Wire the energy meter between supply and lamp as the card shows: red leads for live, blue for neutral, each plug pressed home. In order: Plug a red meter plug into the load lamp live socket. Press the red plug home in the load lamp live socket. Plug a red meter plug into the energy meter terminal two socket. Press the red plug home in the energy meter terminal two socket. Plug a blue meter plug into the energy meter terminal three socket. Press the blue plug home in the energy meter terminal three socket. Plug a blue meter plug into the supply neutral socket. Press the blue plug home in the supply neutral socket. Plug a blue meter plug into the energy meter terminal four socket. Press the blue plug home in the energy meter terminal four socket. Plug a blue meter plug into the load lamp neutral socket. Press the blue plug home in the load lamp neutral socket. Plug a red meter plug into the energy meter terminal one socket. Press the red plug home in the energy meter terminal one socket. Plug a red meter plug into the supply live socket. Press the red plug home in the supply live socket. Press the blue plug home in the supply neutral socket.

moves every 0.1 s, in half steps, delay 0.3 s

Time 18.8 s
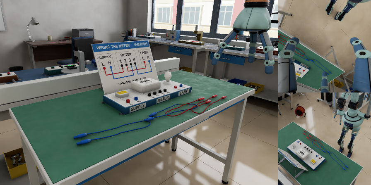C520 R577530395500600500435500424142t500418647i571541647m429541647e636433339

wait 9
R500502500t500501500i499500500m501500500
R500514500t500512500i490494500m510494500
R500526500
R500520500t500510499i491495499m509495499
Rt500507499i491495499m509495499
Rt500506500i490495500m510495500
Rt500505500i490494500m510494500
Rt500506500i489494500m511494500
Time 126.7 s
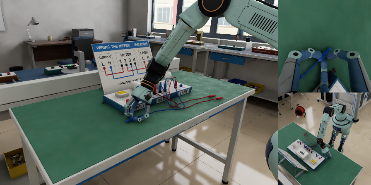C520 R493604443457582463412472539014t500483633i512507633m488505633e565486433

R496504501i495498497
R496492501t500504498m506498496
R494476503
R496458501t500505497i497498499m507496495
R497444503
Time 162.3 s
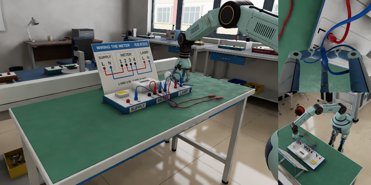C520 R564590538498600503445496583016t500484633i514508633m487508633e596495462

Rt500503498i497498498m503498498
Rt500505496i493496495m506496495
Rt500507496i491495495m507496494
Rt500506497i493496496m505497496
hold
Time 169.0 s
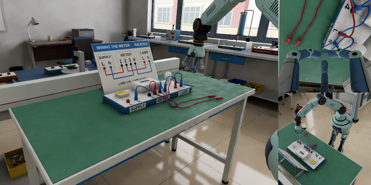C520 R577571529493599508445489583022t500481633i517509633m483510633e604469449

R529494467502460476500
R534504466502458473500
R532510467501458472500
R529516470498458472500
R528522474495458472500
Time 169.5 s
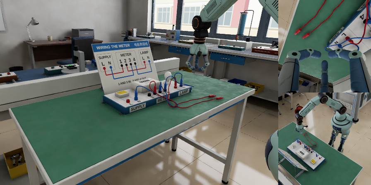C520 R583567523506599511423498564022t500481633i517509633m483510633e603464445

R528528477493458471500
R525534480493460471500
R520538487493462471500
R519542491490460471500
R517546495488460470500
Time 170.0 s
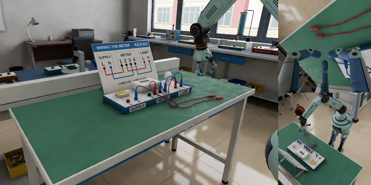C520 R591573516526595514407522528022t500481633i517509633m483510633e601462442

R514548498487462471500
R511550500487464471500
R511550503485468473500
R508544503488476478500
R506532503493484487500
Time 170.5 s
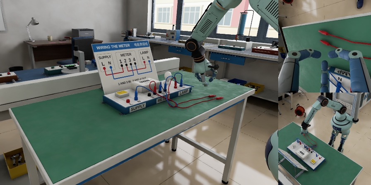C520 R596585514545587517412547490022t500481633i517509633m483510633e595469445

R504516502
R503504500
hold
hold
hold
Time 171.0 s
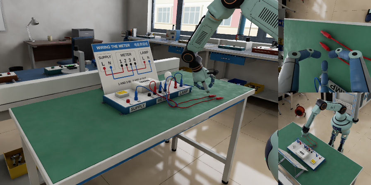C520 R598593515554582519423557472022t500481633i517509633m483510633e591478450

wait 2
R507512502
R515524505
R521532508500498500500
R524534508
R522534506
R518528505
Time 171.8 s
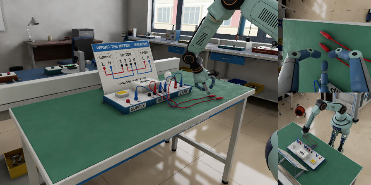C520 R600596516554582519423557473022t500481633i517509633m483510633e591479451

R513520505
R508514503t500505500i495498500m504497500
R506508503
Ri495498500m504498500
R501506501t500504500i495498500m505498500
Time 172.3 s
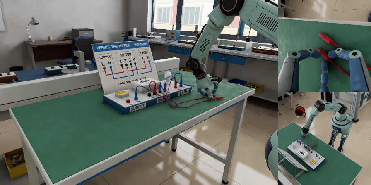C520 R605604517554582520423557472022t500481633i517509633m483510633e593484455

R500508500t500500499i498500499m502500499
Rt500502498i496499497m504499497
R501508501499500499500i495499496m505499496
hold
R501504501m504499498
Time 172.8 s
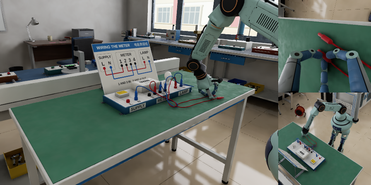C520 R606604518554582520423557472013t500485632i512506633m487506633e593485455

R500498500t500503500i494499497m505499498
R500488500
R500472500t500503499i493498496m507498496
R500456500i492497495
R500446500m508498495
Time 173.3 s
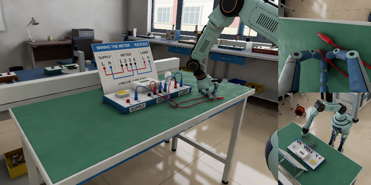C520 R606604518554582519423557472012t500486631i512505632m487506632e593485455

R500442500
R500446500
R500456500i492498495
R500476500
R500492500t500500501
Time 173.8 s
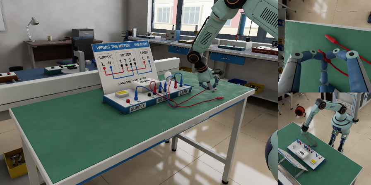C520 R606592518554582519423557472010t500488630i512505632m487506632e595477451

hold
R500500500
R499496499501500501500i491498495
R486482497501502507500m509499495
R471466492502504517500
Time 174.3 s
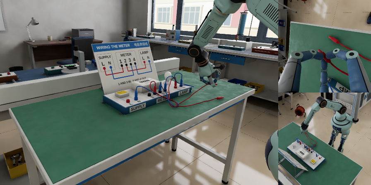C520 R606586518554582519423557472010t500488631i512505632m487506632e596473449

R452446487503506527500i491499494
R438434481504510537500
R424436477504512543500
R415442476503512547500
R408454474501514548500
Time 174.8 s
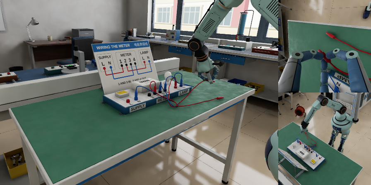C520 R600579516545587520416548475010t500488631i512505632m487506632e597466444

R403468473500514550500
R403480473498514551500
R401488472497516552500
R399496471497514552500t500499500
R399496471495514554500
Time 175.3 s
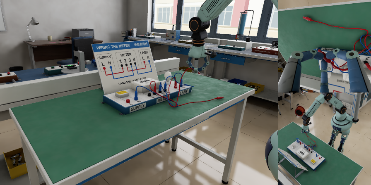C520 R575566509508598520401510487010t500488631i512505632m487506632e601454433

R402496471491514552500
R399496471491512552500t500500501i490499494m509499494
R396500471491512549500t500500501
R398508472490512548500m509499495
R409532476488510546500i491500495
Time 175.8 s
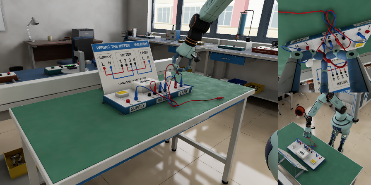C520 R547564501465592518407464502011t500487631i512505632m487506632e600452429

R427556480490508542500
R456572491493506531500
R480574499496502520500
R487562501
R486546499500500506500
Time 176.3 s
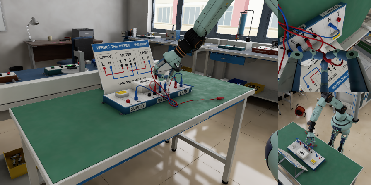C520 R521569494432572516430430516011t500487631i512505632m487507632e593460434

R490526498t500504498i492497496m508496496
hold
hold
R500502500i491497495
hold
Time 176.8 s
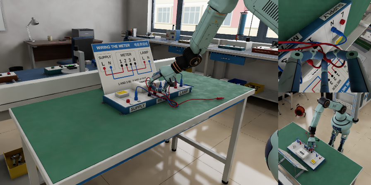C520 R516583494426565516437424517011t500488631i512506632m487507632e588470442

Ri491497494m509496494
R500500500
hold
Ri491497494
Rt500502500
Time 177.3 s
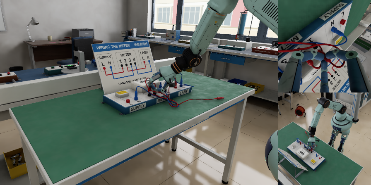C520 R516583494426565516437424517009t500490630i512505633m487506633e588471442

hold
R503498497
R507498493
R510498493
R509498495
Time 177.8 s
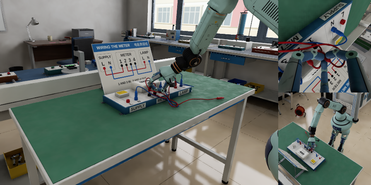C520 R516583494426565516437424517008t500490630i512505633m487506633e588471442

hold
Ri490497494
hold
hold
hold
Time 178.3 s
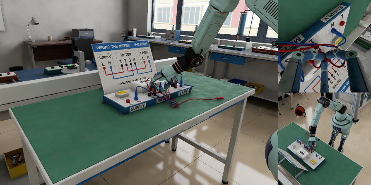C520 R518583493426565516437424517008t500491630i512505633m487506633e589469442

hold
hold
R501506507492500500500
R502510514484500501500
R501514513489502502500
R497514506
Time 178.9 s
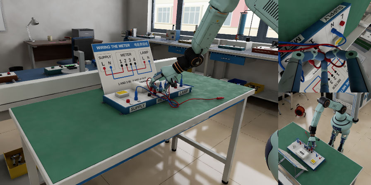C520 R518583493426565516437424517008t500491630i512505633m487506633e589469442

R493510498
R493508496
R493506496
R494504497
R496504498
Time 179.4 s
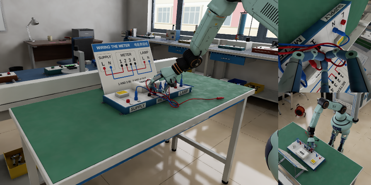C520 R517586495425565511438425523008t500491630i512505633m488507633e588473445

R497504500
R497506503
R496508504
R497510503
R499510499
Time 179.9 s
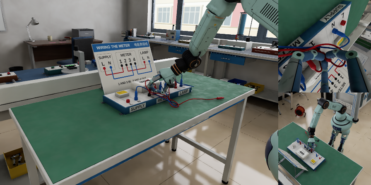C520 R516586494425565512438425523008t500491630i512505633m488507633e588473445

R500510497
R500512500
R500510500
hold
hold
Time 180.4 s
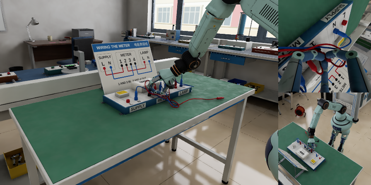C520 R516588495425565512438425523008t500491629i512505633m488507633e587475445

hold
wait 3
Rt500500501i491497494m508495495
Rt500494502i497501497m502498497
Rt500489503i504504499m496502499
Rt500488503i506506500m494503500
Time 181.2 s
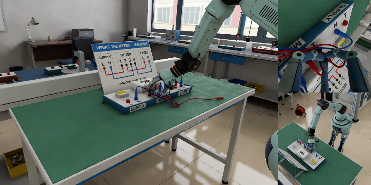C520 R516588495425565512438425523008t500492629i512505633m488508633e587475446

Rt500492501i507505500m493503500
Rt500495501i504503500m494502501
Rt500496501m496502501
R500500500m497501501
Rm499500500
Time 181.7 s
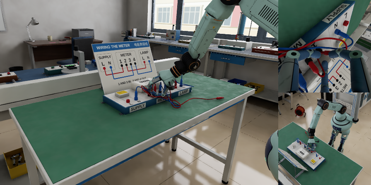C520 R516589495425565512438425523025t500480632i518510633m482511632e587475446

R500500500t500497501m501499500
R499496499497500494500m502499500
R497490500491504484500
R496484501487508474500
R496482501484512465500t500500501
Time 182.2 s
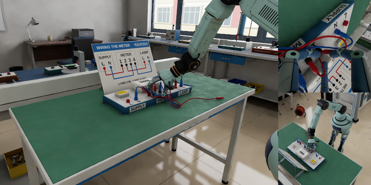C520 R516589495426566511438426524029t500478632i519511632m480511633e587475446

R496486501484514460500t500502500
R494492503484516460500t500502499
R494500503486518458500
R496504504487518457500
R496502504489520456500
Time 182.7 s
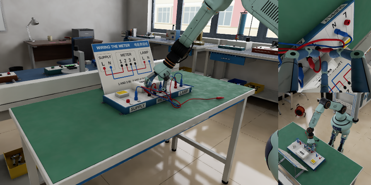C520 R515585494448585507423450538028t500477633i519511632m481511633e585471440

R497502503489520456500
R497502503492520459500
R497504503494516464500
R497506500495512474500
R500512500
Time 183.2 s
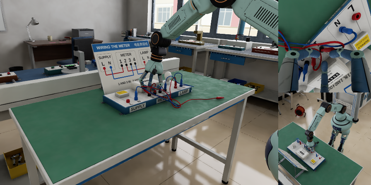C520 R515586495485599502418487556028t500478632i519511632m481511633e576478439

R501516499
R501518499
R499516499i499499500
hold
R500504500501500499500
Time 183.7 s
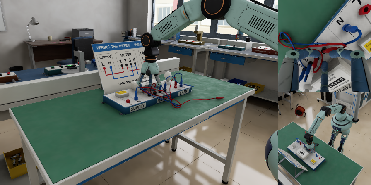C520 R515589495500600499422500562028t500478632i519511632m481511633e571488441

Ri500500501
hold
R500500500i501501501
Ri501501501
hold
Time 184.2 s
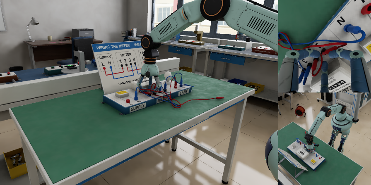C520 R515590495501600500422500562027t500478632i518510632m481511633e570489441

hold
hold
R500482500i502501501
R500466500500498500500
R500468500502490496500
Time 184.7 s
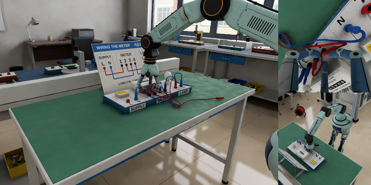C520 R515590495501600500422500562027t500478632i518510633m481511633e570489441

R499480499503478492500i500500499
R497486500505468487500
R497488500503464483500
R499488499503462483500
R499488499503462483500
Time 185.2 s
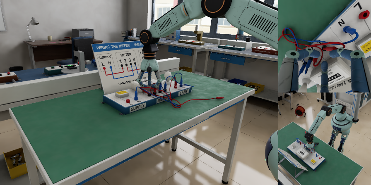C520 R515584495504600502415503553028t500478632i519511633m481511633e570486439

R497488500502462482500
R496490498499462482500
R493492496498462480500
R492492497498464480500
R490494495498464480500
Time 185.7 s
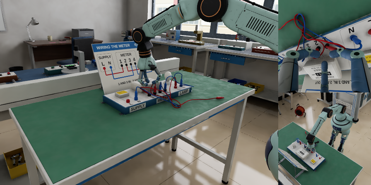C520 R515581495519598508403517520028t500478632i519511632m481511633e566490437

R489496494497464479500
R489500494494464479500
R489504494494464479500
R489504494494468481500
R490504495495476486500
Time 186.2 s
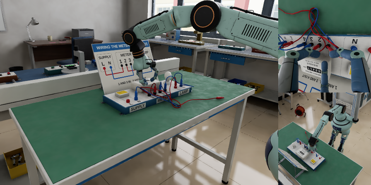C520 R513579494533593514408535485028t500478632i519511632m481511633e561498435

R494502497497486491500
hold
hold
hold
hold
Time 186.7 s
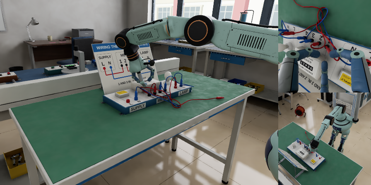C520 R511579493541589518419545463028t500478632i519511632m481511633e556510434

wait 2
R500512500500502503500t500498500i501501500m499501499
R499522501497504506500
R500528503497506508500m499501500
R500530503497508508500
R499528501497506508500
R499530501
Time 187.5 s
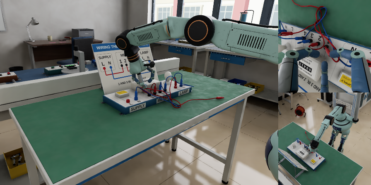C520 R511581493540590517417543464030t500477632i520512632m481511632e556510434

R500524500
R500518500
R500510500
Ri501500501
hold
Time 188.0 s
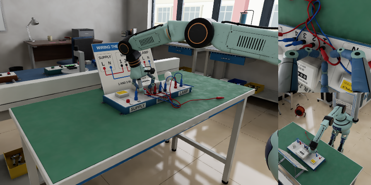C520 R510589493536592513414538467031t500476632i520512632m480512633e557512436

hold
hold
hold
hold
R500502500503498494500t500502500i498499499m502499499
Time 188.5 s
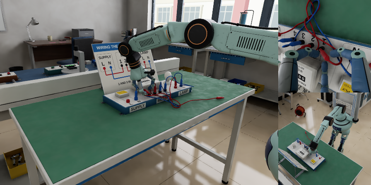C520 R510590493535593513414538467031t500476632i521512633m480512633e557512436

R501502499508494488500t500504498i495497497m505497497
R501504499509492483500t500501500i498499499m502499499
R501504499511492482500t500502499i496498498m503498498
R501504499511492482500t500499501i500500501m500500501
R500504500508490482500t500502499i497499499m502498499
R501504499508492482500t500499501i502501502m498501502e494602481
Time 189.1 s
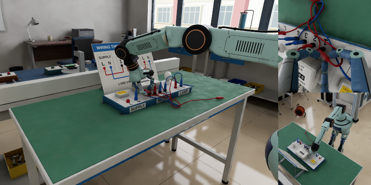C520 R511591493543588520419547465025t500479632i518510631m483510631e555517434

R504504496506494486500i503502502
R506504495505496490500t500499501i504502503
R507504496503498492500e500506492
Re499492496
hold
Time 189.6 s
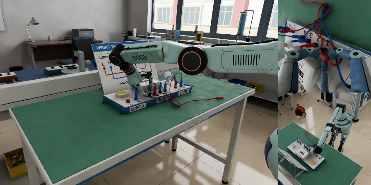C520 R511591493553580529429560463026t500478632i518510632m482510632e552535430

hold
R500502500
Ri500501500
hold
Ri500500499
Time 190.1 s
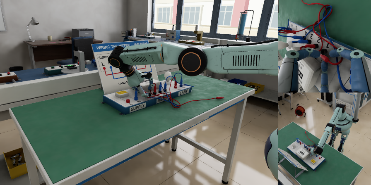C520 R512591493555578530431563464028t500478632i520511634m482511633e552535430

hold
Ri499500499
hold
R499500501499498501500e501490501
R498502504494496505500e503432506
R500502503491492511500
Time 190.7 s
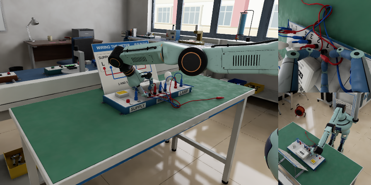C520 R512591493555578530431563464027t500478632i519511633m482511633e552535430

R498496504488490517500
R498506504482488519500
R498502507482486522500
R498500507484486521500i500500501
R497500506485486522500
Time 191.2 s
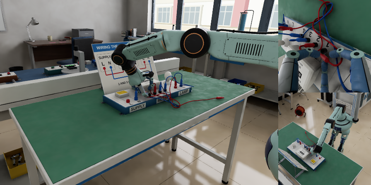C520 R512592494548583528429555456027t500478632i519511632m482511633e553517432

R498502507485486522500
R498502507485484522500
R498502507487484521500i499499500
R500502506491488517500
hold
